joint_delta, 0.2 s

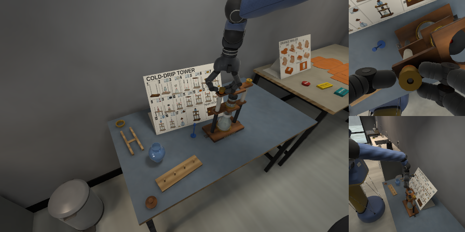R joints 136 39 -146 108 -59 26 -109, 740 -359 325, -1 0 -100, -21 -98 1, 27, tips 0 -25 158, 15 24 160, -15 25 160. Torso joints 674. Base. Head -10 43. Camera 138 -21 774, 72 -13 -69, -18 -98 0

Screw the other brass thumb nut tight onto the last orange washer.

R506496487502515503269499t500500500i500499499m500500500 T502 B500500500
